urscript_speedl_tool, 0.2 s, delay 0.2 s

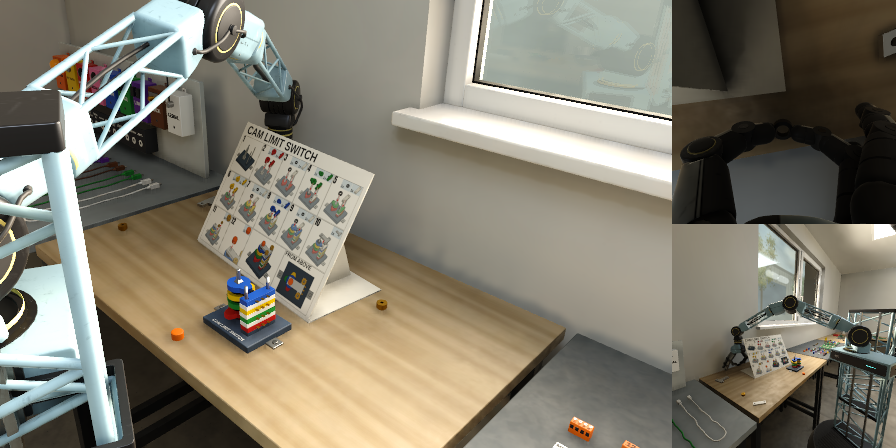R -122 598 1368, 0 100 0, -51 0 86, 18, tips 0 -23 158, 30 100 173, 0 19 160, -30 104 172. Camera 636, 1 43 90, 100 -3 0

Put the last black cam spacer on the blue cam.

speedl(in_tool([0.144, 0.190, -0.031, 0.01, 0.00, 0.04]), a=5)
rq_move(249)
set_thumb([0.000, 0.000, 0.000])
set_index([0.000, 0.000, 0.005])
set_middle([0.000, 0.000, 0.000])
set_ring([0.000, -0.008, 0.004])
